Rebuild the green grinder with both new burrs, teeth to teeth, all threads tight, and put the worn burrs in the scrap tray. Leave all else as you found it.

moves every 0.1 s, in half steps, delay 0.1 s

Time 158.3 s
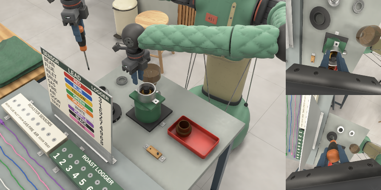C546 R435649467500600499517501599029e418632587 L484699461500600499567500574022e603624418

L500566512e472540495
L502554502
L502536500
L504526503
L502510502
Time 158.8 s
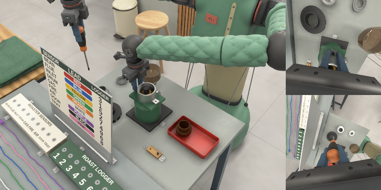C546 R435649467500600499517501599029e418632587 L483713463500600500569500572022e598630417

L502502500
hold
L504498501500500500495
hold
hold
hold
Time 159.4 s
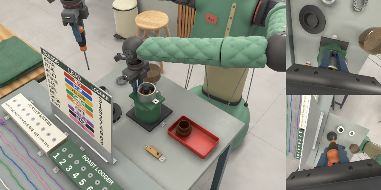C546 R435649467500600499517501599029e418632587 L483715463500600500569500572017e598631417

L502496500500500502495
hold
L502496500500500500497
hold
L504496501500500500497
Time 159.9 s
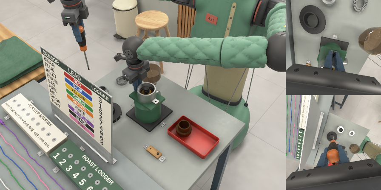C546 R435649467500600499517501599029e418632587 L483715463500600500569500572008e598631417

hold
hold
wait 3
L502474500
L502450500
L505424495500496500500
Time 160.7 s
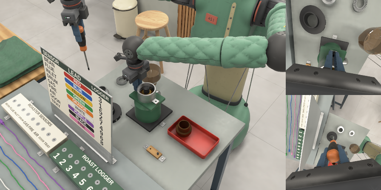C546 R435649467500600499517501599029e418632587 L483713463500600500569500572008e598631417

L509416483500492500500e511470508
L513434454500488500500
L518470424500486500500
L522508404500484500500
L524530397500482500500
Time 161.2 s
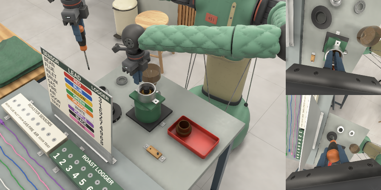C546 R435649467500600499517501599029e418632587 L485698455500600500564500577008e605624417

L523544402500484500500
L523548402498484500500e520538479
L522550406498484500500e516536483
L522552406498482500500
L523558409500482500500
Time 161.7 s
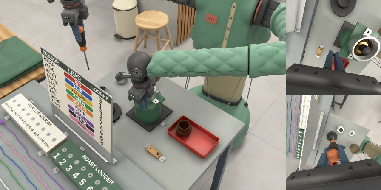C546 R435649467500600499517501599029e418632587 L490709428500600500551500586008e614631412

L521564412500482502500
L517578430500484502500
L513584452498486500500
L508572477498490500500e483546493
L503552493e482532497
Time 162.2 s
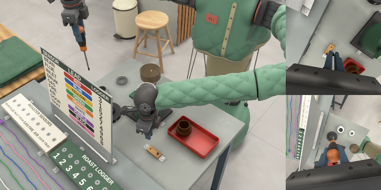C546 R435649467500600499517501599029e418632587 L494728408500600500538500593008e618643407

L502528500
hold
hold
hold
hold
L502506500
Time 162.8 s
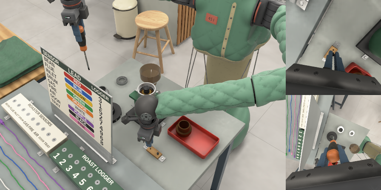C546 R435649467500600499517501599029e418632587 L494736407500600500536500593008e617646407

L502516500
L504520501
L502516500
L502512502
L502508502
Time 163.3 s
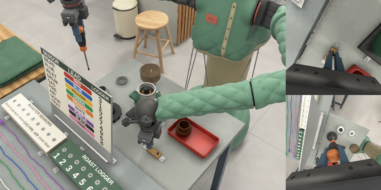C546 R435649467500600499517501599029e418632587 L494740407500600500536500593008e616648406

L502506500
L502506500
hold
hold
hold
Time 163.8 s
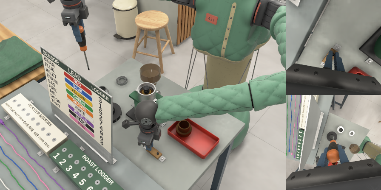C546 R435649467500600499517501599029e418632587 L494742407500600500536500593008e616650406

hold
hold
L504496501
hold
L504496501
hold
hold
L502494500
L502490500500500500514
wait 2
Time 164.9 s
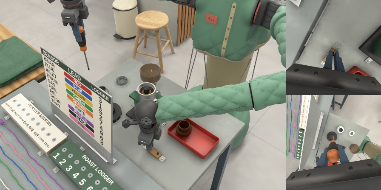C546 R435649467500600499517501599029e418632587 L494741407500600500536500593011e616649406

hold
hold
hold
hold
hold
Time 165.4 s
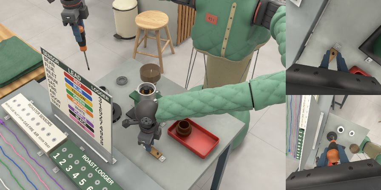C546 R435649467500600499517501599029e418632587 L494741407500600500536500593022e616649406

hold
L504472503500492502500
L503446505500478502540
L502418521500446500540e492456513
L500406543502416500540e488440518
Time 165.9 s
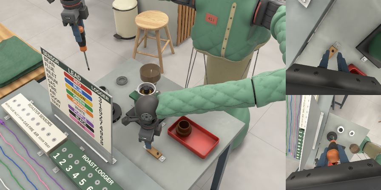C546 R435649467500600499517501599029e418632587 L494735408500600500525500597036e617646407

L499406561500404500540e488434522
L500414573500400500532e483434525
L499422579500400500500e478436528
L499426581502400500500e478436530
L500426586502398500500e475432536
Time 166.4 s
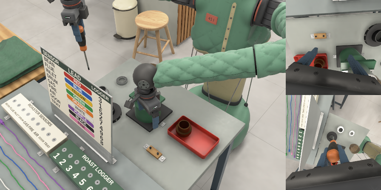C546 R435649467500600499517501599029e418632587 L493713425499600499443500582097e617627413

L499424589500396500500e474426542
L499428593500398500500e471426547
L499438591502400500500e470428551
L502472576502414500500e467448545
L501506557502428500500
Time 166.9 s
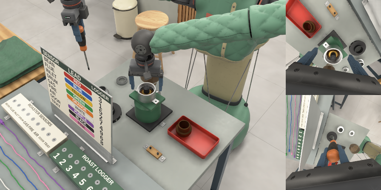C546 R435649467500600499517501599029e418632587 L493696448499600500400499505097e613605425

L502546531502454498500
L502564511500478500500
L504564501500494500500
L504544501500500500460
L504524503500500500460
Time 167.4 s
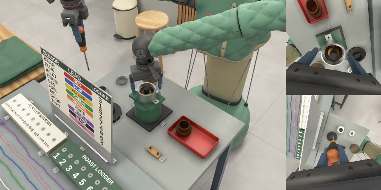C546 R435649467500600499517501599029e418632586 L493709454500600500403500477097e607602429

L502504502500500502460
hold
L502496500500500500460
L502498500500500500490
L502496500500500500490
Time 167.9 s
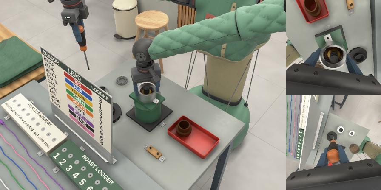C546 R435649467500600499517501599029e418632587 L493711454500600500403500477076e606603428

L502496500500500500490
hold
hold
L504496501
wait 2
L502474500
L502448500
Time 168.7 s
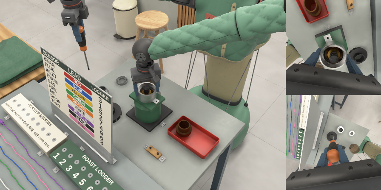C546 R435649467500600499517501599029e418632587 L493711454500600500403500477076e606604428

L504416501500502500500
L509396504500510500500
L525392517500534500500e532480502
L545404531500558500500e544490494
L566426547500572500500e554500486
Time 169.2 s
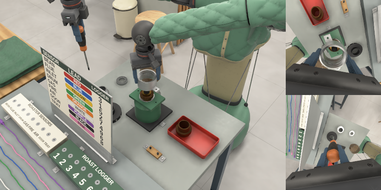C546 R435649467500600499517501599029e418632587 L494691455500600500401500487076e613597430

L579450556500572500500e557510480
L588472561500574500500e555518476
L586496561500572498500e546528472
L575534553502572498500e527544464
L561570544502574498500e508560457
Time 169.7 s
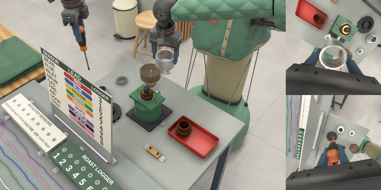C546 R435649467500600499517501599029e418632587 L514680469500600499413500550076e630597427

L545596531500574500500e492574454
L530604522500572500500e480580455
L521608516500574500500e473582458
L516608511500574500500e469582461
L513610508500574500500e468586463
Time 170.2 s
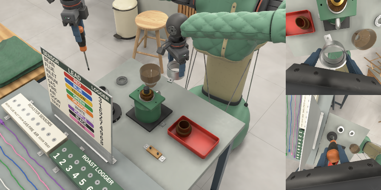C546 R435649467500600499517501599029e418632587 L525704476500600500463500593076e630613417

L511606506500572500500e467584469
L507604503500568500500e468582474
L504592503500558500500e470574478
L504572503500534500500e477558483
L504552503500514502500e481540490
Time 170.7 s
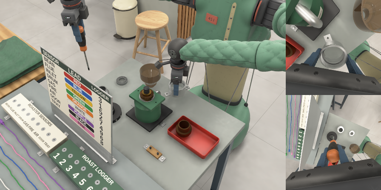C546 R435649467500600499517501599029e418632587 L526732478500600500524500597076e622632410

L504532501e489528494
L502520500500500500522e489524496
L502510500e493514497
hold
hold
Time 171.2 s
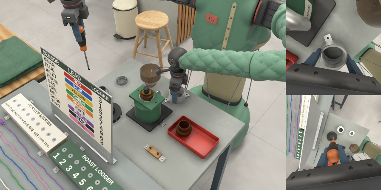C546 R435649467500600499517501599029e418632587 L526741478500600500530500595077e619638408

hold
hold
L502496500
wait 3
L502476500
L502452500500506500500
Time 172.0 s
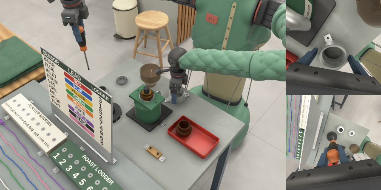C546 R435649467500600499517501599029e418632587 L526741478500600500530500595098e620638408

L502424500500534500500
L500406500500568500460
L495398495500592500460e526518491
L489402492500600500460
L483410484500604500500
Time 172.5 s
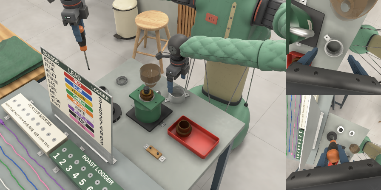C546 R435649467500600499517501599029e418632587 L526722477500600499566501575098e626633409

L473412479500602500500
L462422473500602500500e488506500
L451430466500602500460e478510500
L445444459500600500500e465520500
L438456454500602500500e458530498
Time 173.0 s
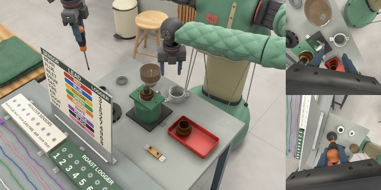C546 R435649467500600499517501599029e418632587 L517701471500600500600500493058e626634408

L432468450500600500500e451532499
L430478448498600500500e447536500
L432486450498598502500e449538501
L443506457500592502500e451542501
L457528467500578500500
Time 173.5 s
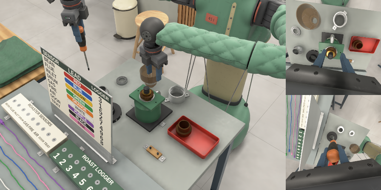C546 R435649467500600499517501599029e418632587 L499693458500600500557500418046e615640409

L479552484498548500500
L495564495498518502500
L504554501
L504534501500500502460
L504516503500500500460
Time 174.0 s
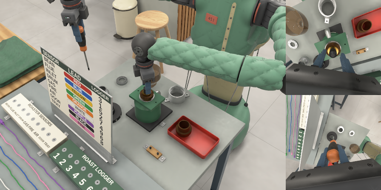C546 R435649467500600499517501599029e418632587 L493706454500600500523500403046e610650407

L502504502500500500460
L502498502500498500460
L502496500500498500477
hold
hold
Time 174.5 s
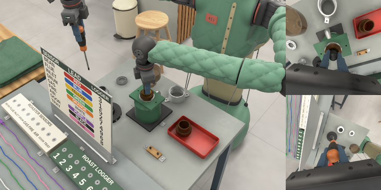C546 R435649467500600499517501599029e418632587 L493708454500600500523500403022e610652407

hold
L502496500500456500500e493496503
L502496500500410502500
L502496500500388502500
L502496498500384500500e493484505
L502496498500386500500
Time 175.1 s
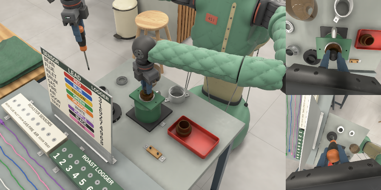C546 R435649467500600499517501599029e418632587 L493708454500600500567500426022e610649408

L502496498500386500500
L504496499500386500500e493482507
L505496497500386500500
L505496497500388500500
L507496497498388500500e495478507
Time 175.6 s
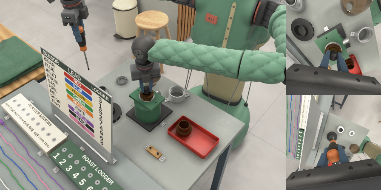C546 R435649467500600499517501599029e418632587 L492708455500600500598500520022e610642409

L507496497498384500500
L507496497498384500500e492474511
L508496500500386500500
L508496500500382500500e492470513
L508496500500380498500
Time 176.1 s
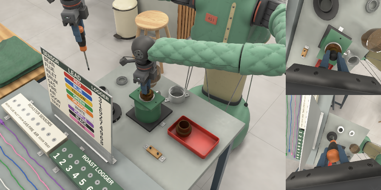C546 R435649467500600499517501599029e418632587 L492708454499600500536500593022e611635411

L508496500500380498500
L508496500500380498500
L508496501500382498500e486466518
L508496501500382498500e486462520
L507496503500380498500e484464519
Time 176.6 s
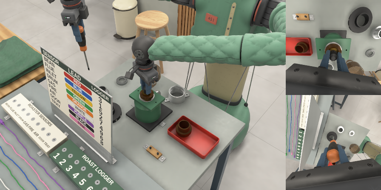C546 R435649467500600499517501599029e418632587 L492708454499600500436499576022e610625415

L507496503500378498500e484466519
L507496503502380498500e481466523
L507496503502380498500e483464525
L506496503500398500500
L506496503500440500500
